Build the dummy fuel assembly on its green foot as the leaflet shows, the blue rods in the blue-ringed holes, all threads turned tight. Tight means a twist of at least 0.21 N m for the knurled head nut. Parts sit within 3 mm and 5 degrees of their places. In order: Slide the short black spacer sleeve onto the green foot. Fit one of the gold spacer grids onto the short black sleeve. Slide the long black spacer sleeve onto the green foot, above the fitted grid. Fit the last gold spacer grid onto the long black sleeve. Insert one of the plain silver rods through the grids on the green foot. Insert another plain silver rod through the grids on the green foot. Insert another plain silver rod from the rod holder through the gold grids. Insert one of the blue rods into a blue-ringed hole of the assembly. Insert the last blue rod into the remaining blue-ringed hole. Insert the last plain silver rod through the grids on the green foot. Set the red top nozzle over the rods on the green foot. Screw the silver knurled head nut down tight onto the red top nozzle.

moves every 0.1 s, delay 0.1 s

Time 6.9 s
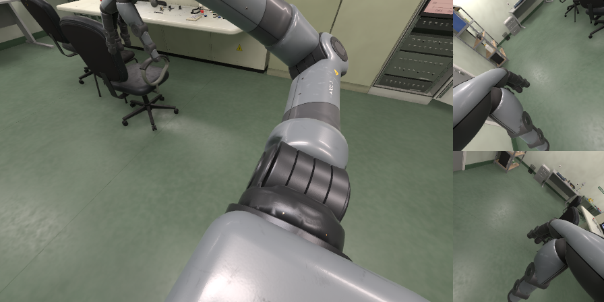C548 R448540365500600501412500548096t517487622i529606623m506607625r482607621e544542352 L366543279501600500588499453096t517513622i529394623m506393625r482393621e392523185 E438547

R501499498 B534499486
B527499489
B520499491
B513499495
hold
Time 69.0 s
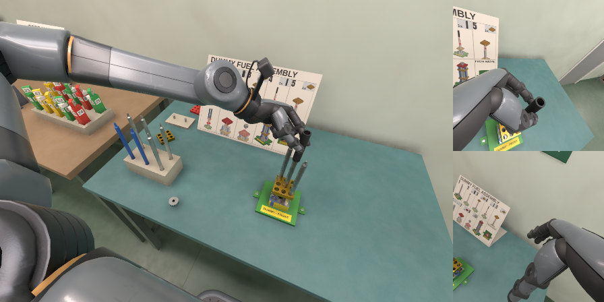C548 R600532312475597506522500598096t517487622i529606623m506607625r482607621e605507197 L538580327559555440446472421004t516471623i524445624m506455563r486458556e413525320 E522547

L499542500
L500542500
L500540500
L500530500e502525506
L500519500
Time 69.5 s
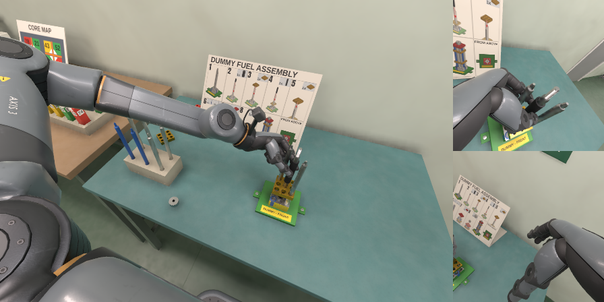C548 R600532312475597506522500598096t517487622i529606623m506607625r482607621e605507197 L538602327559555440446472421004t516471623i524445624m506455563r486458556e415539325 E522547

L499509500
hold
L500501499
hold
Lt503488497i499510496
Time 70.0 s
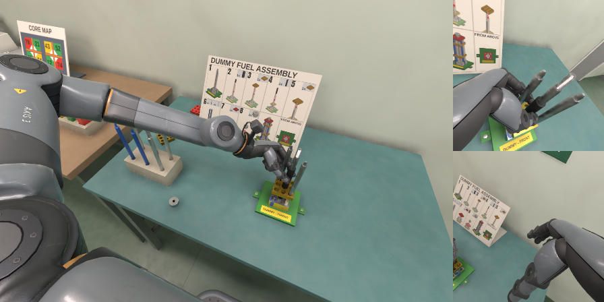C548 R600533312475597506522500598096t517487622i529606623m506607625r482607621e605508197 L538605327559555441446472421005t516471623i524445624m506455563r486458556e415541325 E522547

L500500500t501496499i500504499
L500499500t500501500i500499500
Lt500501500i500499500
L498499501t500502500i500498500
L491497507t500502500i500498500
L483494515t500505500i500493500m500500502r500501502
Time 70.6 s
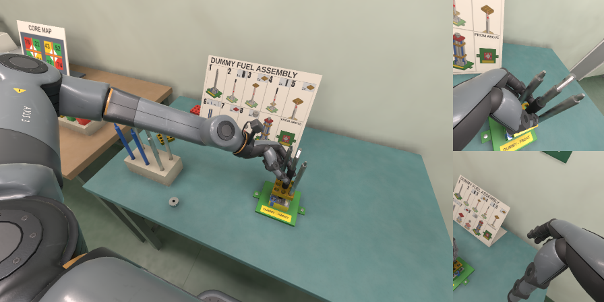C548 R600533312475597506522500598096t517487622i529606623m506607625r482607621e605508197 L538605328559555440446472421009t516474623i525442625m506455563r486458556e413542324 E522547

L477492522t500510500i501485500m500501505r500501505
L473492524500499500500t501515500i502480499m500502507r500501505e476510484
L472496525500493501500t501517500i502479499m500501507r500501506e479501484
L473501525499486502500t501518500i502482500m500500506r500501505
L477503523499483503500t500518500i502484500r500501504
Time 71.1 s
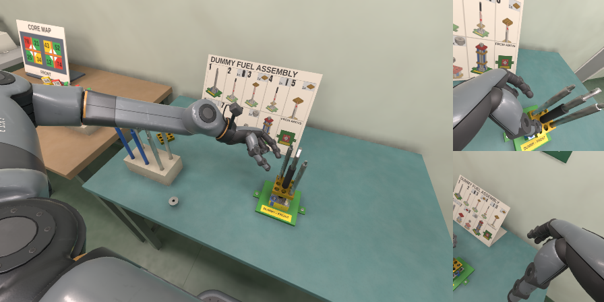C548 R600532312475597506522500598096t517487622i529606623m506607625r482607621e605507197 L525602340562556445452472417037t517491624i527417624m506457571r487459563e403542316 E522547

L479505521499481504500t500515500i501485501m500500503
L480505520500481504500t500512499i501492501r500500501
L480506519500481503500t500505499i501494500m500500501r500500501
L482506517499482503500
L483505517499483504500
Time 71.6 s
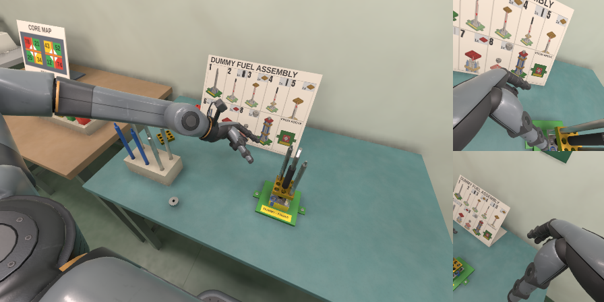C548 R600532312475597506522500598096t517487622i529606623m506607625r482607621e605507197 L515605351573559466481469407065t517510623i528400626m506457575r487460566e401532313 E522547

L482505518499483504500
L481506520499481504500
L480506520499480504500
L480505521499480504500
L481505520499481504500
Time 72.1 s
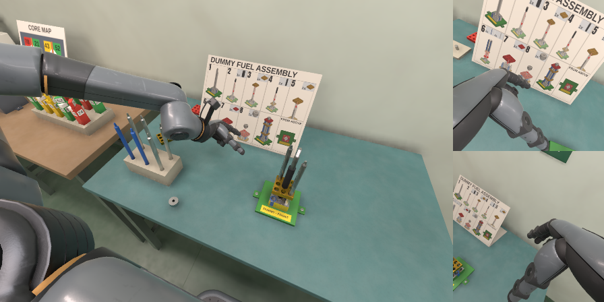C548 R600532312475597506522500598096t517487622i529606623m506607625r482607621e605507197 L504608362577563493518467407066t517510623i529398625m506456575r487460567e403525312 E522547

L482506520499481504500
L482506519499480504500
L482506519500480504500
L482506520500481504500
L482506520499481504500
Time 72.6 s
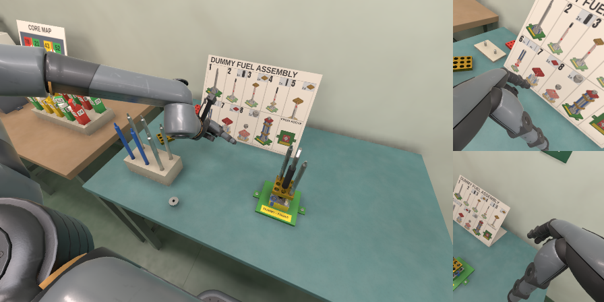C548 R600532312475597506522500598096t517487622i529606623m506607625r482607621e605507197 L494611374571568519552468421066t517510623i529398625m506456575r487460567e405526314 E522547

L483505519499481504500
L482506519499481504500e513499510
L482506519499481504500e515499511
L483506520499481503500
L483506519499481503500
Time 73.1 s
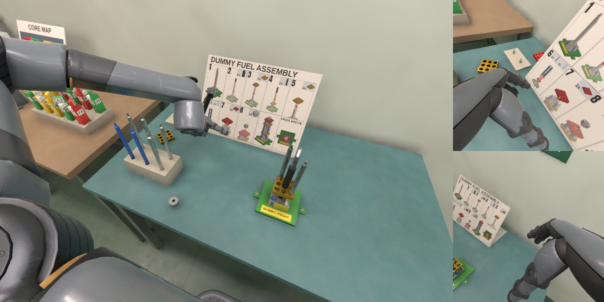C548 R600532312475597506522500598096t517487622i529606623m506607625r482607621e605507197 L484614384557573538576471442066t517510623i529398625m506456575r487460567e410526318 E522547

L483506518499480504500
L482505517500480504500
L482506515500481504500
L482505513499481504500
L482505510499481503500
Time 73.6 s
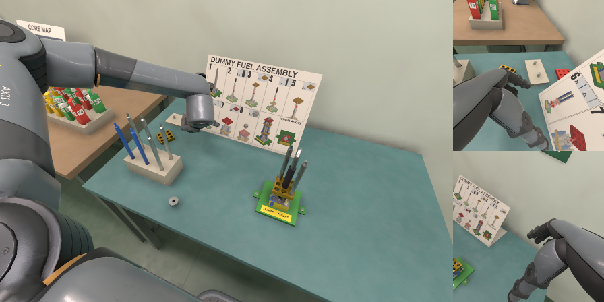C548 R600532312475597506522500598096t517487622i529606623m506607625r482607621e605507197 L474617395535576554593476473066t517510623i529398625m506456575r487460567e418529324 E522547

L481505508499481503500
L480505506499481504500
L480504503499481504500
L480505499499481504500
L479504495500481504500
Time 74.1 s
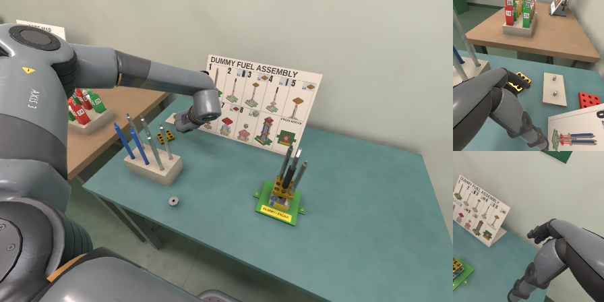C548 R600532312475597506522500598096t517487622i529606623m506607625r482607621e605507197 L461620399507579561598483512066t517510623i529398625m506456575r487460567e426534329 E522547

L478503492500481504500e507503503
L478503489499481503500
L478503487499481503500
L477504486499481504500
L476506487499481504500
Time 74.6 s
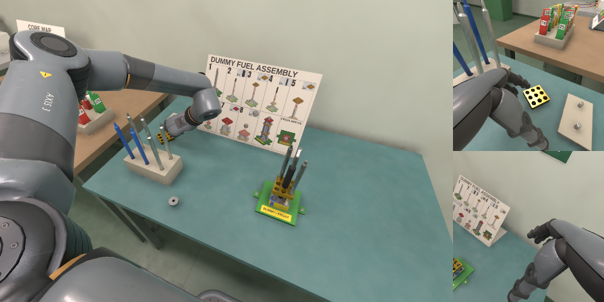C548 R600532312475597506522500598096t517487622i529606623m506607625r482607621e605507197 L448622393480579558589489545066t517510623i529398625m506456575r487460567e427536330 E522547

L477512494499485503500
L479520503499489502500
L485517506500494501500
L494508504500498500500
hold
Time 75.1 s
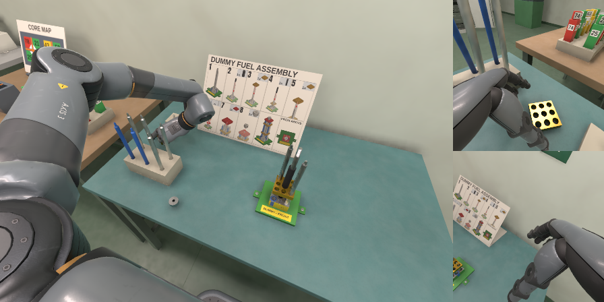C548 R600532312475597506522500598096t517487622i529606623m506607625r482607621e605507197 L438629392465579551577493563066t517510623i529398625m506456575r487460567e429542331 E522547

hold
hold
hold
L497507505t500493501i500505500
L495514509t500487501i499511500
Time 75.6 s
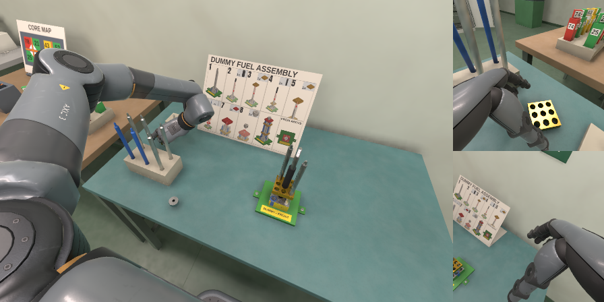C548 R600532312475597506522500598096t517487622i529606623m506607625r482607621e605507197 L438629392465579551577493563066t517510623i529398625m506456575r487460567e429543331 E522547

L494517510t500486500i499512500
L495515510t500489500i499512500
L496510507t500489500i499513500
L497506503t500488500i499512500
L498502501t500494500i500505500
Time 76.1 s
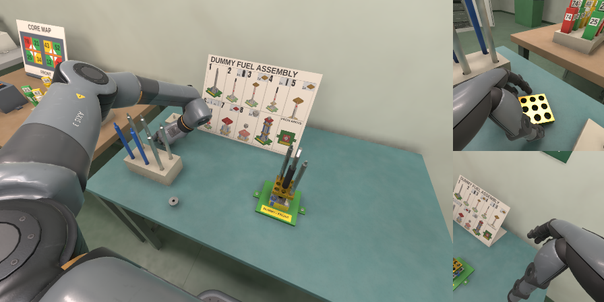C548 R600532312475597506522500598096t517487622i529606623m506607625r482607621e605507197 L435636397465579551577493563037t517491624i527418625m506456575r487460567e432548332 E522547

Lt500499500
L500501500t500493499i499508499m500500498r500500498
Lt501487499i499514498m500500497r500500497
Lt501484499i499516498m500500497
L500497500t501483499i499517498m500500497r500500497
L501483500t501483498m500500497r500500497
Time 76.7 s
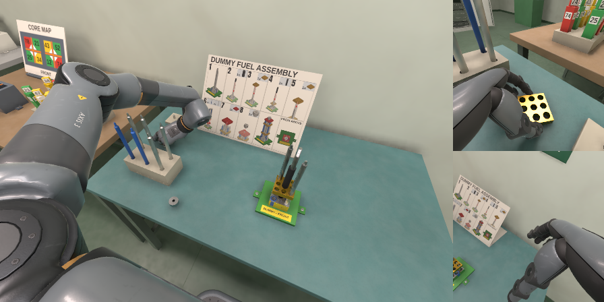C548 R600532312475597506522500598096t517487622i529606623m506607625r482607621e605507197 L435636397465579551577493563033t516488624i527420625m506456572r487460563e432548332 E522547

L503467498500501500500m500500497r500500497
L516461491501504500500t504484498m500500497r500500497
L530464481500507500500
L539467477500509500500m500500497r500499497
L540470477500510500500
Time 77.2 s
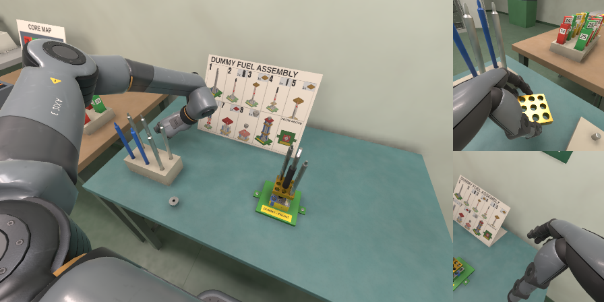C548 R600532312475597506522500598096t517487622i529606623m506607625r482607621e605507197 L446619391471579554583492555033t515488624i527420625m506456567r487460559e428536330 E522547

L540472477500510500500m500500497e506480498
L540472477500510500500r500499499
L541471477500510501500
L541471476500510501500t504484498m500499499r500499499
L541472477500510500500
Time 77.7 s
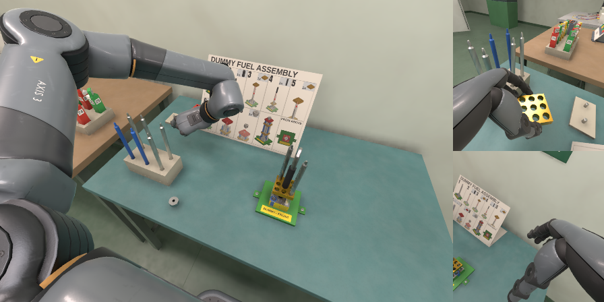C548 R600532312475597506522500598096t517487622i529606623m506607625r482607621e605507197 L466606380480579559591493540033t516488624i527420625m506456564r487458557e431528329 E522547

L540473477500510500500e516484499
L540472477500510500500e522475496
L540472476500510500500e527469493
L540471476500510500500e527472492
L540472477500510500500e527474490
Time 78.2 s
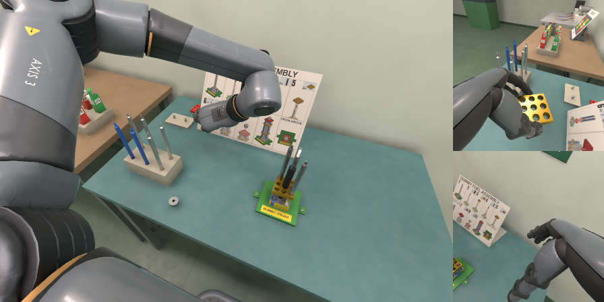C548 R600532312475597506522500598096t517487622i529606623m506607625r482607621e605507197 L490589366493578562598493520034t516488623i527420625m506455564r486458557e444514327 E522547

L539473477499510500500e529472486
L540472477499511500500e528473484
L540471477500510500500e525478485
L540472477500510500500e526478482
L539473476500511500500e525480482
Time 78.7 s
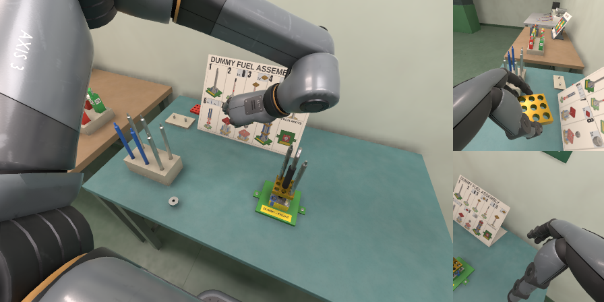C548 R600532312475597506522500598096t517487622i529606623m506607625r482607621e605507197 L513574354505579561600493501034t516488623i527420625m506455564r486458557e459501318 E522547

L539475473500511500500e522486484
L537480468500511500500e522489485
L535486464500511500500e524485479
L530496459500511499500e523486479
L523506456500511499500e520493484
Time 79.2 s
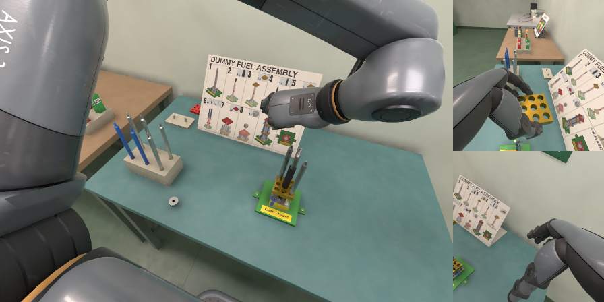C548 R600532312475597506522500598096t517487622i529606623m506607625r482607621e605507197 L532566336517579559598493481034t516488623i527420625m506455564r486458557e472493308 E522547

L516514462500509500500
L510517472500506500500
L504512485500503500500
L501504495
hold
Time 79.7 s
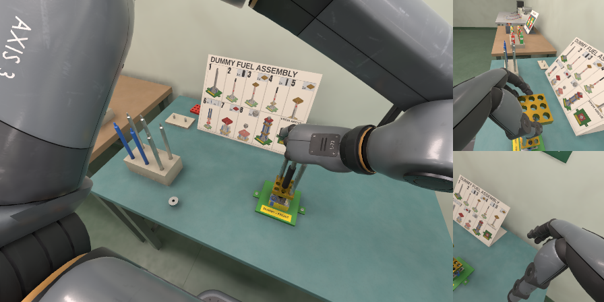C548 R600532312475597506522500598096t517487622i529606623m506607625r482607621e605507197 L538572323523579557596493471034t516488623i527420625m506455564r486458557e478494305 E522547

hold
L500500501
L500501502500499499500
L500504502
L500508501
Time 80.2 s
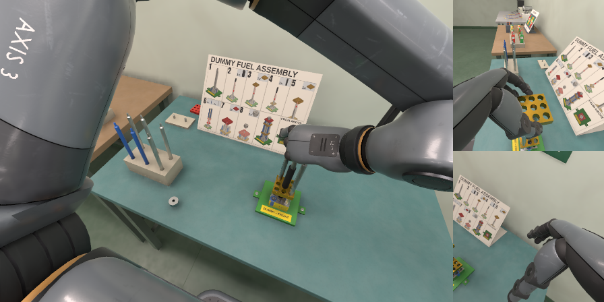C548 R600532312475597506522500598096t517487622i529606623m506607625r482607621e605507197 L538573323523579557596493472034t516488623i527420625m506455564r486458557e479494305 E522547

L500513499
L499516499
L499518499
L500519500
L500522500
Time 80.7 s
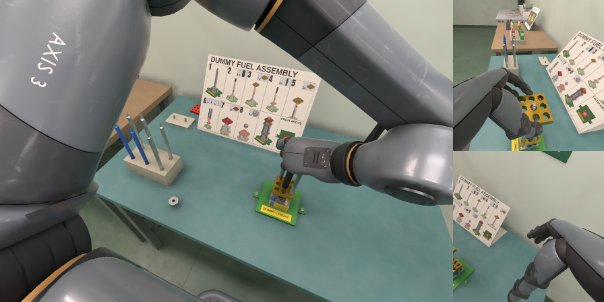C548 R600532312475597506522500598096t517487622i529606623m506607625r482607621e605507197 L538582324523579557596493472034t516488623i527420625m506455564r486458557e483498307 E522547

L499525499t504484498i498517497r500499500
L499522500
L500516500
hold
L499502499
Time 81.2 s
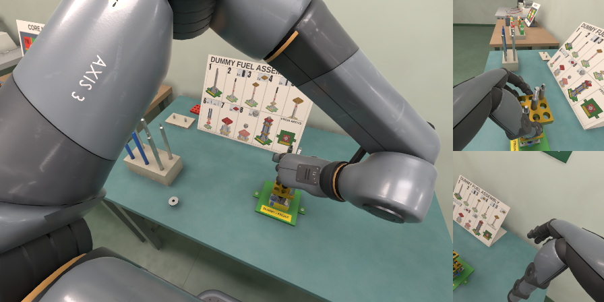C548 R600532312475597506522500598096t517487622i529606623m506607625r482607621e605507197 L538592324523578558596493472034t517489623i526421625m506455564r486457557e487503309 E522547

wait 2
L500501501t502487499i499512498
L500500501t500496500i499504500
Lt500501500i500499500
L499500498t500501500i500499500
L496498489t500502500i500498500
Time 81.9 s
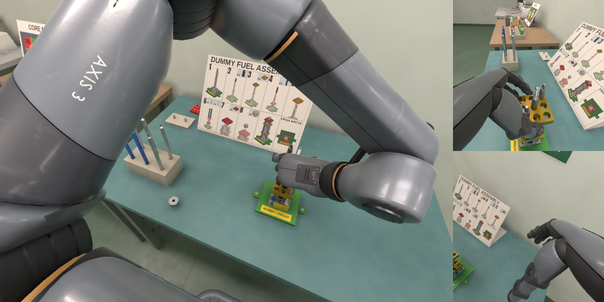C548 R600532312475597506522500598096t517487622i529606623m506607625r482607621e605507197 L538592324523578558596493472037t518491623i527419625m506455564r486457557e487503309 E522547

L491494479t500502500i500498500
L488492473t500505500i500494500m500500502r500501501
L486492473500501500500t500503500m500501505r500501505e498489491
L477491484499505503500t499502500m500500506
L470491497497508505500t499500500i500499500m500500506r500501505
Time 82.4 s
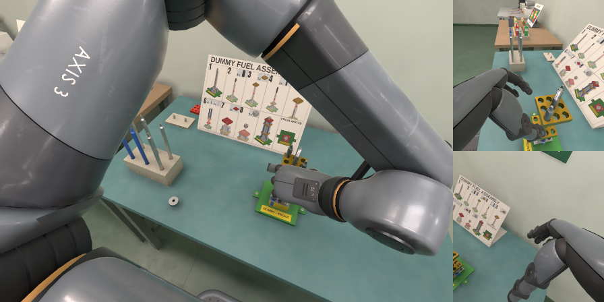C548 R600532312475597506522500598096t517487622i529606623m506607625r482607621e605507198 L532588312524579557595493470043t518495623i527413625m506456567r487458559e484498306 E522547

L478494502497506503500m500500506r500501505
L491498502r500501504
Lm500500503r500501503
L502500499500500501500r500501502
hold
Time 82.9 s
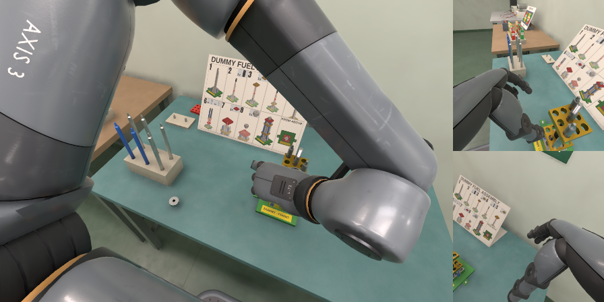C548 R600532312475597506522500598096t517487622i529606623m506607625r482607621e605507197 L525586312525581553593495464044t517495623i527413625m506456574r487459566e478495307 E522547

L499500500
Lt500502500i500497500m500500504
Lt500507501i501492501m500495522
Lt500513500i501485500m500473543
Lt500515498i501485498m500448543
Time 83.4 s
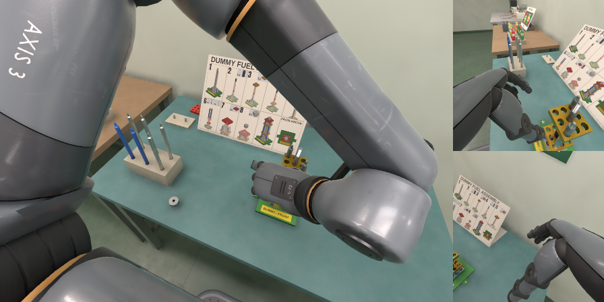C548 R600532312475597506522500598096t517487622i529606623m506607625r482607621e605507197 L524586312524581553593496464048t517497624i528409625m506456582r487460567e478495307 E522547

Lm500445526
Lm500462507
Li500496499m500482500
Lt500501500
hold
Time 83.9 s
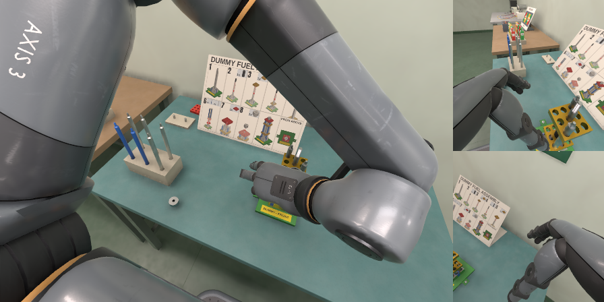C548 R600532312475597506522500598096t517487622i529606623m506607625r482607621e605507197 L524586312524581553593496464096t517512622i529396624m506394625r487460567e478495307 E522547

hold
hold
L481496513496499502500t500498501i499507501m500503500
L462492526492499504500t500492502i499512501m500508500
L452491532489499504500t500489502i499514501m500512500
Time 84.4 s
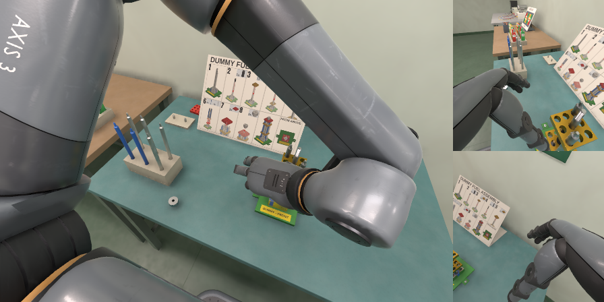C548 R600532312475597506522500598096t517487622i529606623m506607625r482607621e604507198 L516585317521585548593497465094t517510623i528401625m506396625r487460567e466495311 E522547

L451491531489499504500t500489501i499512500m500512500
L453491530490499505500t500488500i499512500m500512500e436502502
L455491529491499505500t500490500i499511500m500512500e439505496
L456491530491499505500t500490500i499512500m500512500e441510493
L455491531490499505500t500489500i499512500m500512500e444514490
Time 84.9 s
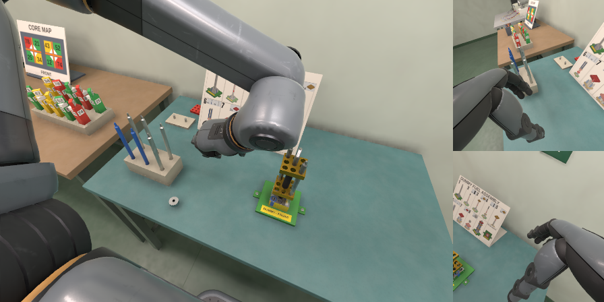C548 R600532312475597506522500598096t517487622i529606623m506607625r482607621e605507198 L491581333514594531594497466058t517493624i527420625m506416625r487460567e431497313 E522547

L454491531490499505500t500490500i499507500m500512500e450516488
L453491531490499505500t500491500i499505500m500511500e456517486
L454491531491499505500t500491500i500503500m500505500
L456492530491499505500t500500499
L456492530491499505500t500495499i500505499m500504499r500500499
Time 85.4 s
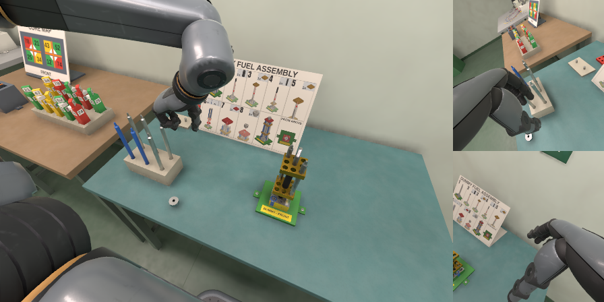C548 R600532312475597506522500598096t517487622i529606623m506607625r482607621e605507197 L466576349506599512595498468034t517480624i526430625m506429625r487460567e408507305 E522547

L457495529491499505500t500497500i500501500m500501500r500499500
L468509522493499504500t500494499i500502499m500503499r500500499
L481521514496500503500t500499500i500498500m500499500r500500501
L493517506e502500502
Lt500501501
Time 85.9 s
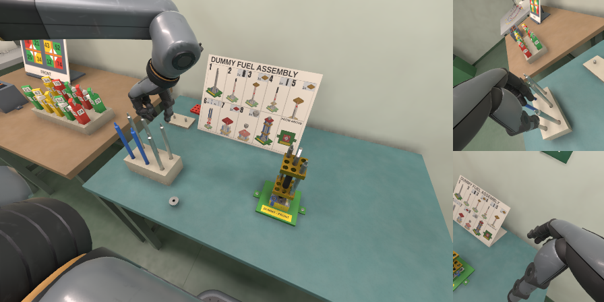C548 R600532312475597506522500598096t517487622i529606623m506607625r482607621e605507197 L451581358500600501595500469029t517476623i526431624m506430624r487460567e403511304 E522547

hold
hold
L500507500t500497500i500501501m500502501
L500515500t500493499i500504500m500504500
L501517500t500494500m500505500
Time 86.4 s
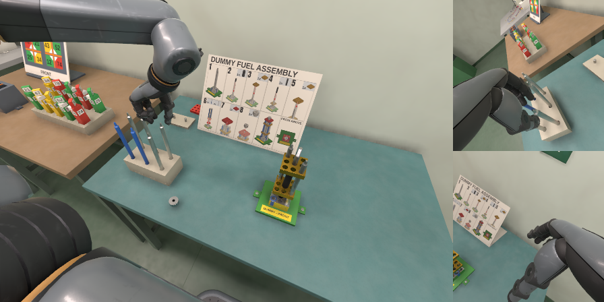C548 R600532312475597506522500598096t517487622i529606623m506607625r482607621e605507197 L452584358500600501595500469026t517474624i525431625m506432625r487460567e404511305 E522547

L501515500t500495500i499506500m500506500
L500511499t500497500m500505500e500505504
L500506499t500496500i500504500m500505500e498506503
Lt500496500i499506500m500505500
Lt500496500m500505500
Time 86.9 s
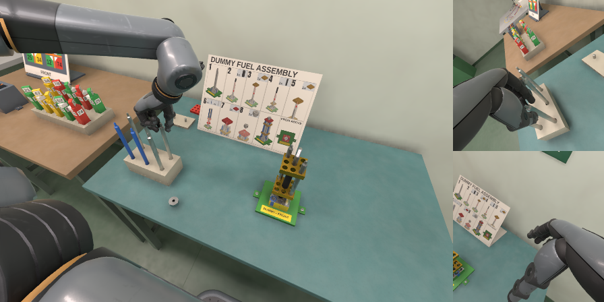C548 R600532312475597506522500598096t517487622i529606623m506607625r482607621e605507197 L452589358500600502595500469011t517467624i525439625m506440625r487460567e404514306 E522547

Lt500495500i499506500m500505500
Lt500495500i499506500m500505500
L500500500t500499500i499506500m500506500
Lt500496499i500503499m500502499r500500499
Lt501489496i500504497m500503497r500500497
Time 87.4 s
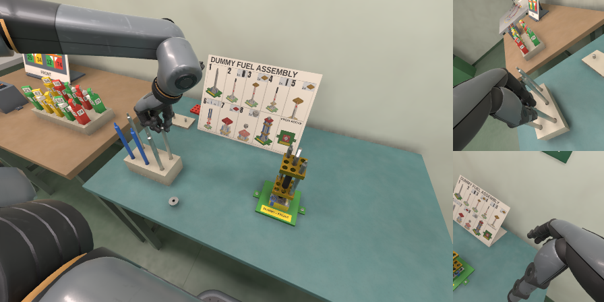C548 R600532312475597506522500598096t517487622i529606623m506607625r482607621e605507197 L452589358500600502595500469004t517466624i524445626m506445625r487460567e404514306 E522547

L500499500t502482493i500506496m500505496
L499489501r500500497
L498477503t502485495i499508498m500508497r500500497
L498468502i499508497m500508496r500500497
L500463500i499509497r500500497
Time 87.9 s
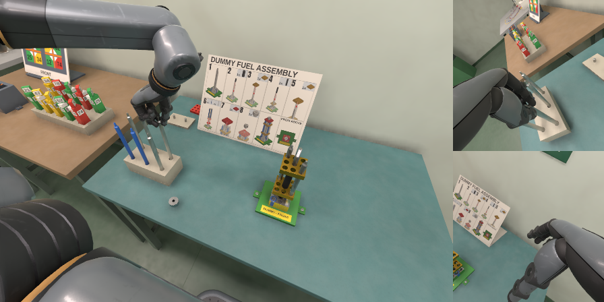C548 R600532312475597506522500598096t517487622i529606623m506607625r482607621e605507197 L451581359500600501595500469001t517463623i524444625m506444625r487460562e403513304 E522547

L510464496501505500500r500500497
L520467492501511500500
L529473489500515501500i499508497r500499497
L533478487500517501500e511484499
L534481487500518500500e512483498
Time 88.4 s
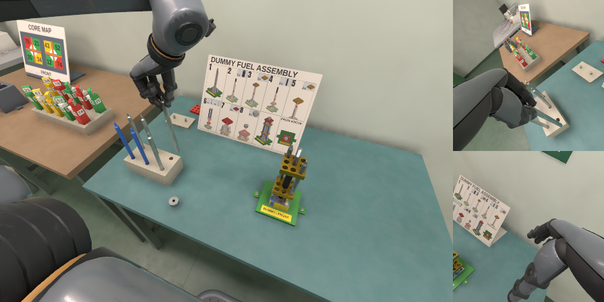C548 R600532312475597506522500598096t517487622i529606623m506607625r482607621e605507197 L463565355500600502586501450001t517463623i524445625m506445624r487459558e405508303 E522547

L534481486500518500500r500499499
L534481486501518500500
L534481487501519500500
L534481487500519500500
L534480487500518500500
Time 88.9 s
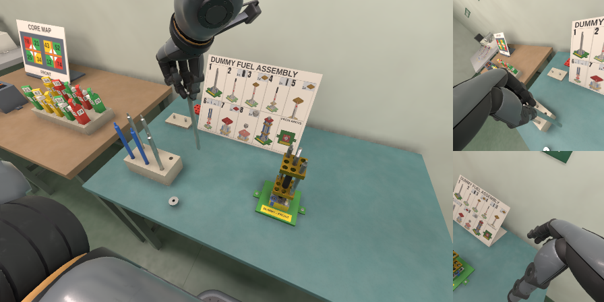C548 R600532312475597506522500598096t517487622i529606623m506607625r482607621e605507197 L481554347500600503564502423001t517463623i524445625m506445624r487458557e411501303 E522547

L534480487500518500500e513487498
L534481487500518500500e513487498
L533481486500518500500e513489499
L533481487501518500500e513490500
L534481487501519499500e513491500
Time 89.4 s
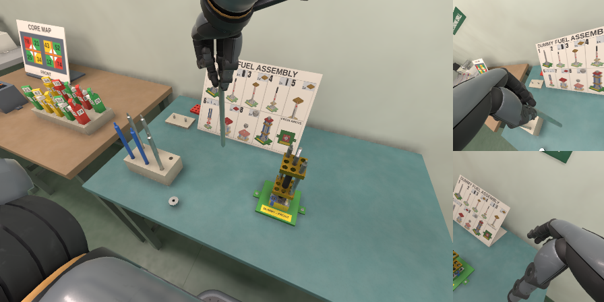C548 R600532312475597506522500598096t517487622i529606623m506607625r482607621e605507197 L499544340501600504535503406001t517463623i524445625m506445624r487458557e419495303 E522547

L534481487500519499500
L533481487500518500500
L534481487500518500500
L534481487500518500500
L533481487501518500500
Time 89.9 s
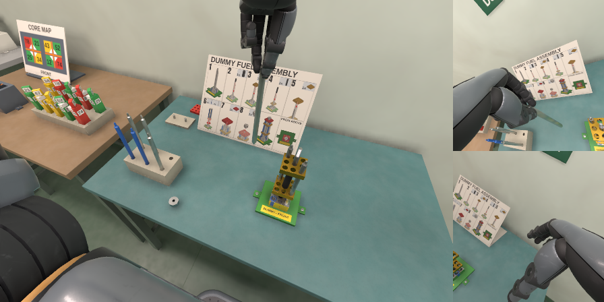C548 R600532312475597506522500598096t517487622i529606623m506607625r482607621e605507197 L518534333502600503501503400001t517463623i524445625m506445624r487458557e428491304 E522547

L534481487501518500500
L533482487500518499500
L529489489500516499500
L522497491500513500500
L512501495500507500500
